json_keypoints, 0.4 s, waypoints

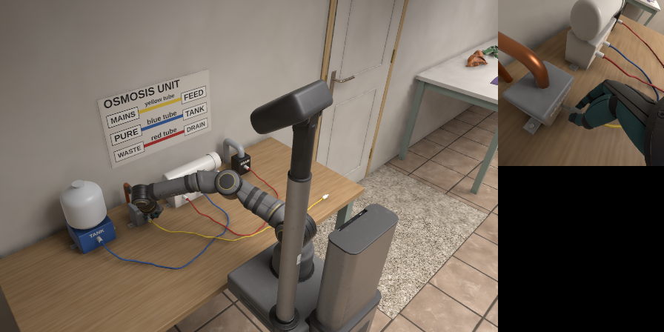R 604 232 48, 38 28 -88, 1 -95 -30, 3, tips 14 28 105, 13 50 105, 5 38 53. Base. Camera -494 697 1074, 62 -55 -56, -66 -75 2
{"arm": {"points": [558.5, 198.8, 154.5, 603.7, 243.4, 52.0, 603.9, 221.0, 45.0], "thumb": [14.0, 28.1, 104.6], "index": [13.0, 50.3, 105.5], "middle": [5.4, 38.0, 52.5]}, "base": [0.0, 0.0, 0.000]}

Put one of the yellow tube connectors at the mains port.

{"arm": {"points": [565.6, 201.1, 155.8, 611.0, 244.0, 52.9, 611.2, 224.9, 46.9], "thumb": [15.8, 40.5, 101.1], "index": [15.0, 37.8, 101.2], "middle": [5.4, 38.1, 52.5]}, "base": [0.0, 0.2, 0.000]}
